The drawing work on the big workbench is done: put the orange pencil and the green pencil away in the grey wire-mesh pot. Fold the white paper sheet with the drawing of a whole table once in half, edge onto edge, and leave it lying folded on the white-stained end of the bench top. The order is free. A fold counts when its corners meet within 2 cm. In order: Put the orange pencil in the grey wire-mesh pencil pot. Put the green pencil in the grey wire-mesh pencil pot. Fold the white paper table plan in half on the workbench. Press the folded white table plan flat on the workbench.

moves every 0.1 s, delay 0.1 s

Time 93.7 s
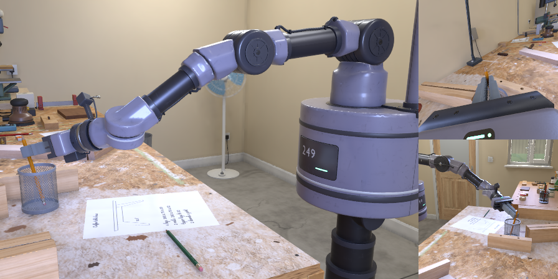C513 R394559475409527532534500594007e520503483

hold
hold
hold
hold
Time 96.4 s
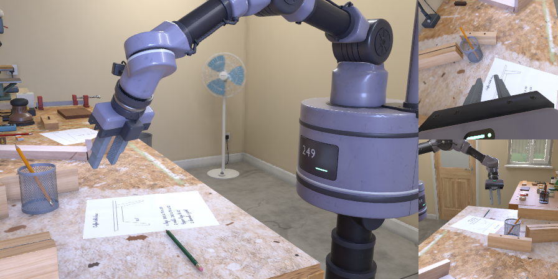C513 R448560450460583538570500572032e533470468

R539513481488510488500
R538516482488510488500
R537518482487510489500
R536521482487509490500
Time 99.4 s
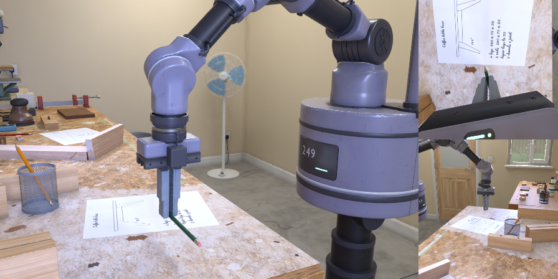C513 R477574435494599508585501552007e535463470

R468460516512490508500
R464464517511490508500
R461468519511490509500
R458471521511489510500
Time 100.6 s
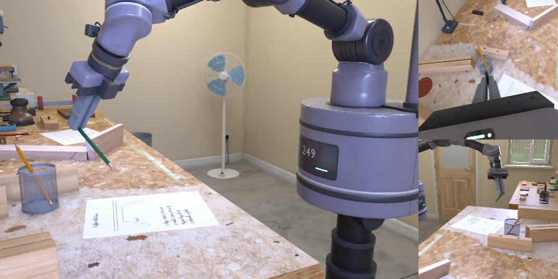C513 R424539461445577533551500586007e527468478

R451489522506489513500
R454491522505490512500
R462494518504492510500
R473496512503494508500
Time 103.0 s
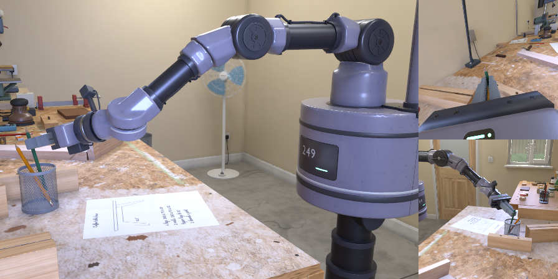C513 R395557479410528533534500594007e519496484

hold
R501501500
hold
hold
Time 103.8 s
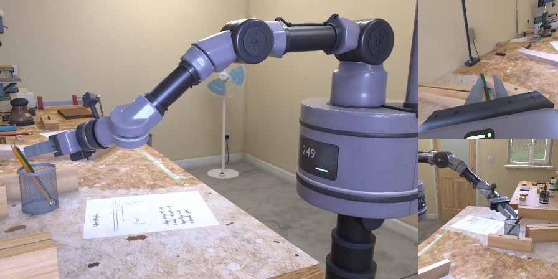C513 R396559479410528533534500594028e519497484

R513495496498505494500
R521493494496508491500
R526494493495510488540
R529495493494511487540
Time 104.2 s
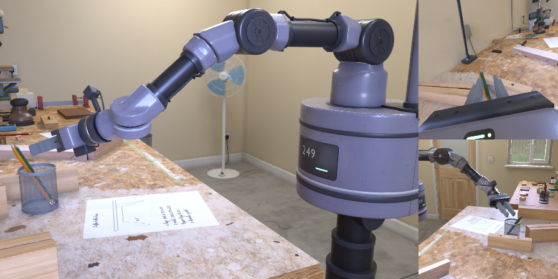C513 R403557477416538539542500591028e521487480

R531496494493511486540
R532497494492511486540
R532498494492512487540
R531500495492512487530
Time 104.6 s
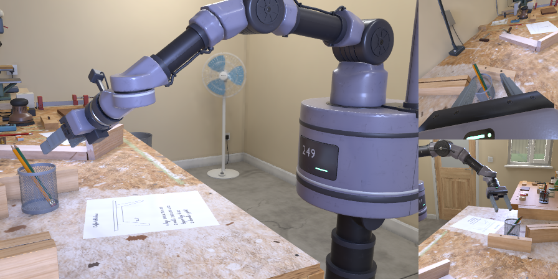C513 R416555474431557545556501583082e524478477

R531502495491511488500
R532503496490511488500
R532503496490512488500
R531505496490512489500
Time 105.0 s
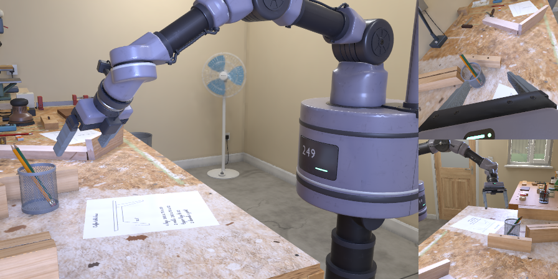C513 R430556472450573546569501573102e526472477

R531507496490511489500
R531508496489511490500
R530509496488511490500
R529511497488511490500
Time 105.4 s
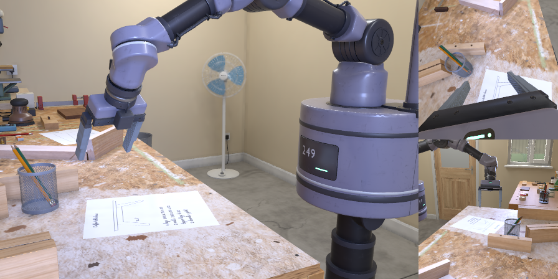C513 R443559470469586540580501561102e527467479

R529513497488511491500
R527516497487512492500
R526518498487512492500
R523521498486511493500
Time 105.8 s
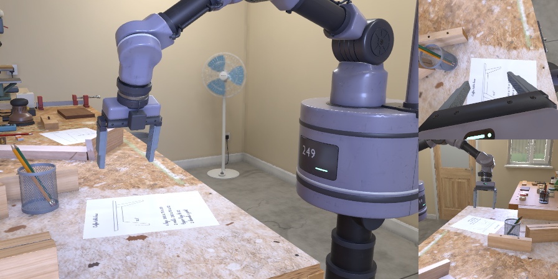C513 R455565468485595528589501546102e527462483

R520524498486511494500
R515526499486511494500
R511527499487510494500
R506524500489508496500
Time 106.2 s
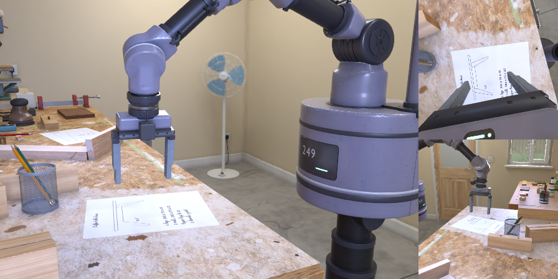C513 R463576468496599510595500531102e525463488

R503517500492506498500
R501508500495503499500
hold
hold
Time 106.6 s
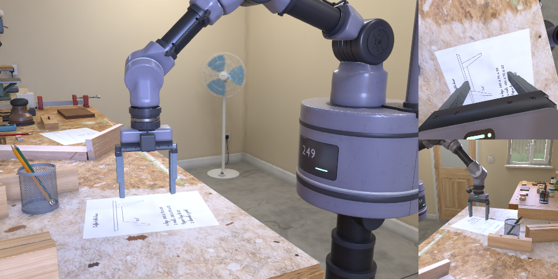C513 R464582467500600500597500524102e523465490

hold
R501508500
R501515500
R501518500
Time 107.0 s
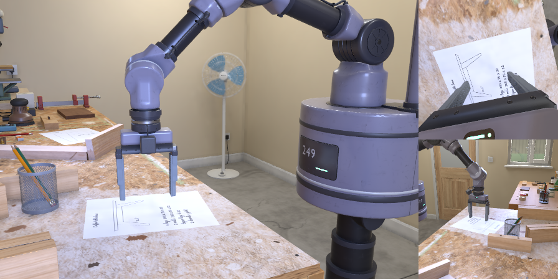C513 R464585468500600500597500524102e522467490

R501517500
R500514500
R500511500
R500507500
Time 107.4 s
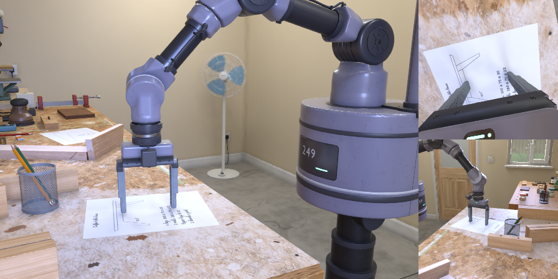C513 R465591468500600500597500524102e521470489

R500503500
R500502500500500500490
R500502500500500500490
R500502500500500500490
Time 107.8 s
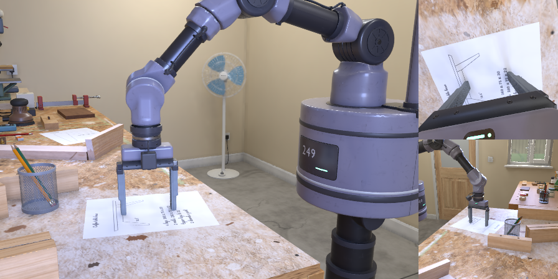C513 R464592468500600500597500524101e521471489

R500502500500500500490
R500502500500500500490
R500502500500500500490
R500502500500500500490
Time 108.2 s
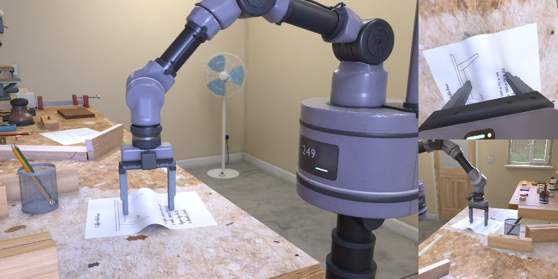C513 R464592467500600500597500524082e521471489

R500502500500500500490
R500502500500500500490
R500502500500500500490
R500502500500500500490
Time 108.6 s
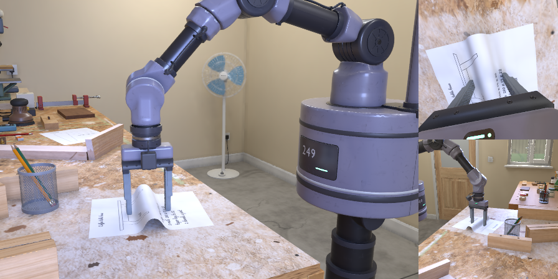C513 R464592467500600500597500524072e521472489

R500502500500500500490
R500502500500500500490
R500502500500500500490
R500502500500500500493
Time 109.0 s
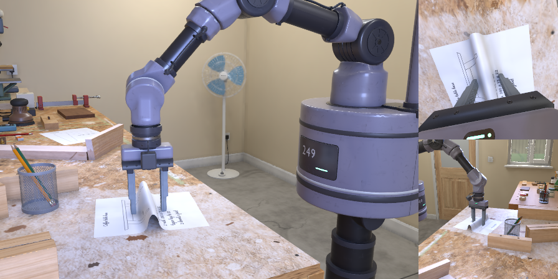C513 R464592467500600500597500525053e521472489

hold
hold
hold
R500500500500500500490
R500497500500500500490
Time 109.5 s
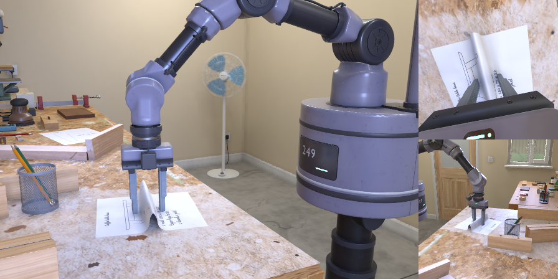C513 R464592467500600500597500525040e521471489

R500494500500500500490
R501494501500500500490
R500494501500500500490
R500494500500500500490
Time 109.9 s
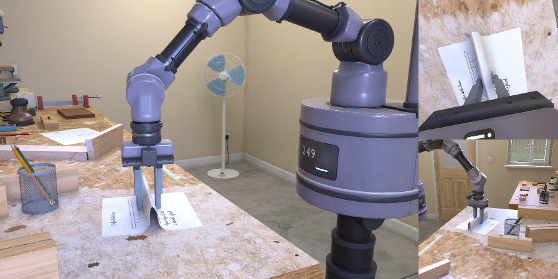C513 R464589468500600500597500525020e521469489

R500494499500500500490
R500494500500500500490
R500496500500500500504
hold
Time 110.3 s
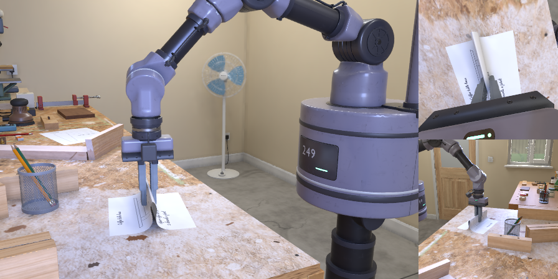C513 R465587468500600500597500524010e522468490

hold
R500500500500500500493
R500500500500500500493
R500500500500500500493
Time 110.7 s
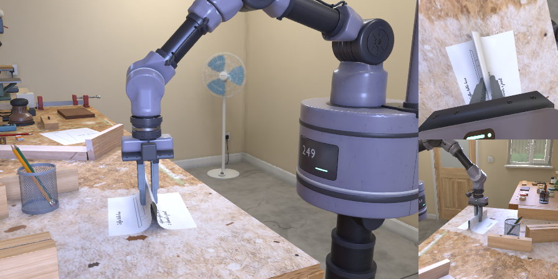C513 R465587468500600500597500524011e522468490

R500500500500500500495
hold
hold
hold
hold
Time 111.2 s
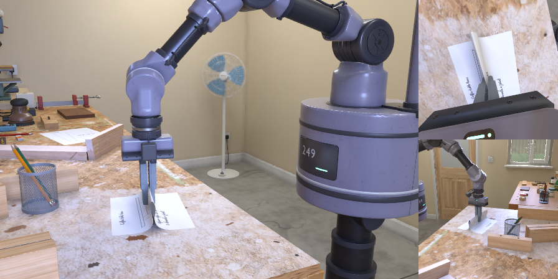C513 R465587468500600500597500524002e522468490

R500500500500500500495
hold
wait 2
R500494501
R499483501500499500500
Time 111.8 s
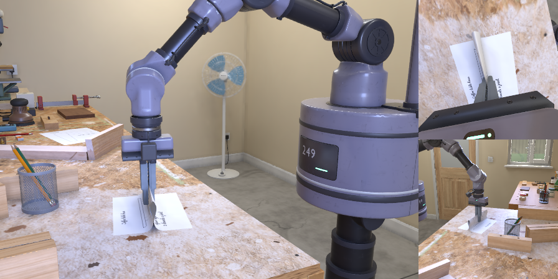C513 R465587468500600500597500524002e522467490

R499471502500497500500
R497462504500494499500
R497462505500494499500
R498469504501495499500
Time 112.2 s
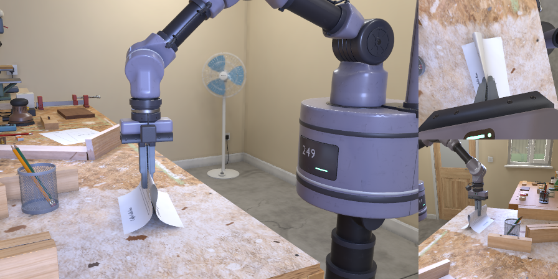C513 R463573469499600499595501530002e525458492

R499480502501496500500
R499491500
hold
hold
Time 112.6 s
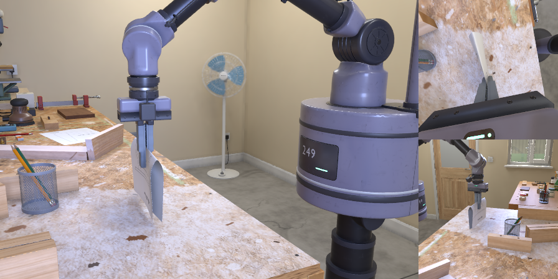C513 R463565470499600500594500534002e527455493

hold
hold
hold
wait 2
R500501500498500503500
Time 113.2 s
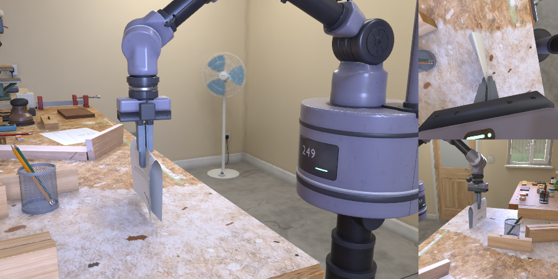C513 R463566470500600500594500534002e527455493

R500503500497500507500
R500505501496500512500
R501507501494500516500
R502508501493500517500
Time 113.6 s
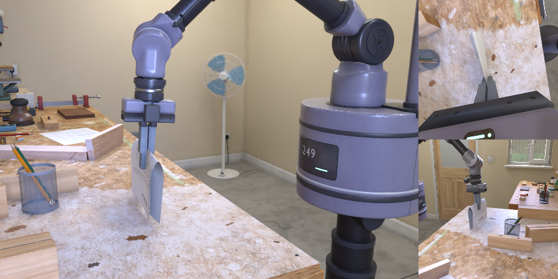C513 R463567470486599495593515534002e531448494

R503509501494500517500
R504510502494500517500
R505511502494500517500
R505512502494500517500
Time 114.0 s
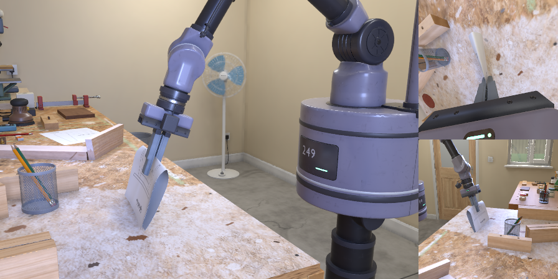C513 R464571470465593487587537532002e533444495

R505512502493500517500
R505512502493500518500
R506513502494500517500
R507513502494500517500
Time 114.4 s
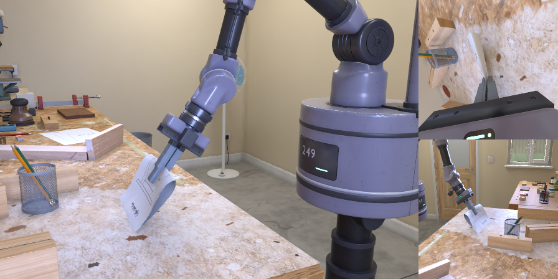C513 R467577471440577478573564526002e530450494

R508513503495500515500
R510515504497499510500
R510516504499499504540
R506510502499500501540
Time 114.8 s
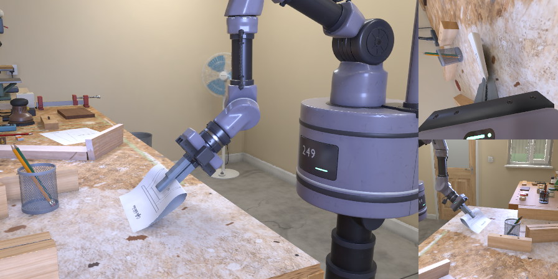C513 R471582473428565474561576523002e525459492

R502503500500500500540
R500500500500500500540
R500499500500500500522
hold
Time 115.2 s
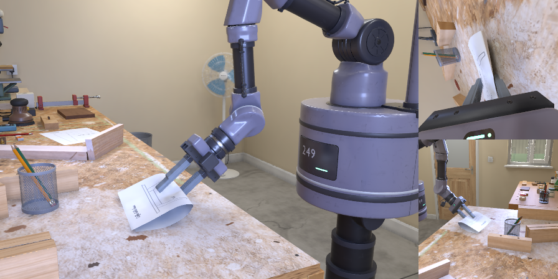C513 R472585473428564474560577522045e524461492

hold
hold
hold
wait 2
R509500503
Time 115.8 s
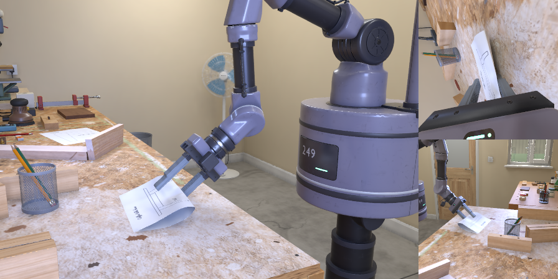C513 R473585473428564474560577522045e524461492

R519499507
R520499508502499499500
R517499507504497498500
R512499504508494497500
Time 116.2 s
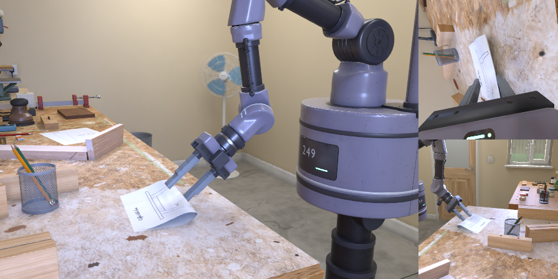C513 R480584476429566474561576525045e524460492

R507499503512491495500
R506498502514489494500
R506497502514488494500
R506497502513488493500
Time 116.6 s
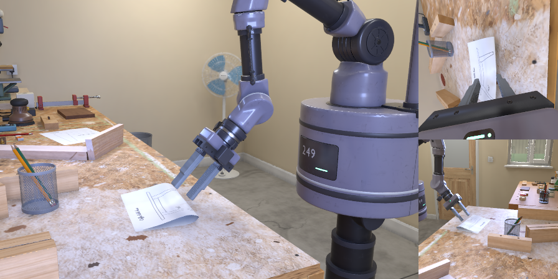C513 R484583477439576478560563549045e528452494

R505497502513488493500
R504496502512487493500
R504495501511487493500
R504495502511487493500
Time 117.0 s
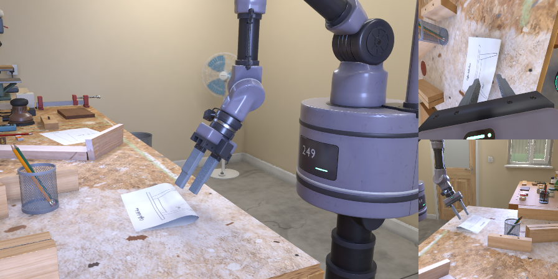C513 R486582478451585482554546570045e532445495

R504495501511487493500
R503494501510486493500
R503494501510486492540
R502494501509486492540
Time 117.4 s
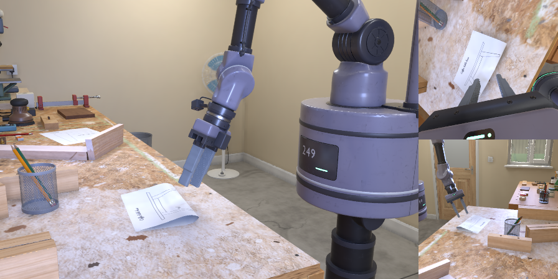C513 R487579479462591486543531585045e535442496

R501494500509486492540
R499494501509486492540
R498494499508485491540
R497496498506485491531
